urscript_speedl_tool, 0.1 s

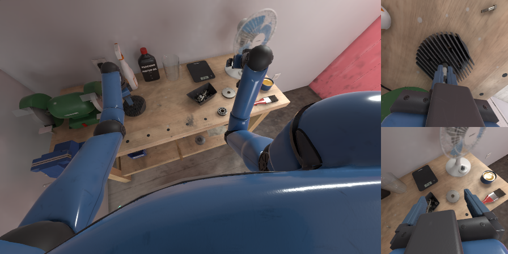R 230 407 562, 6 64 76, 100 0 -8, 94. L -371 635 524, 0 100 0, 60 0 -80, 11. Camera 1585, 0 88 48, 100 0 0

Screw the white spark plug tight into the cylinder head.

speedl(in_tool([0.000, 0.000, 0.000, 0.00, 0.00, 0.00]), a=5) # right
rq_move(0) # right
speedl(in_tool([0.000, 0.000, 0.000, 0.00, 0.00, 0.25]), a=5) # left
rq_move(199) # left
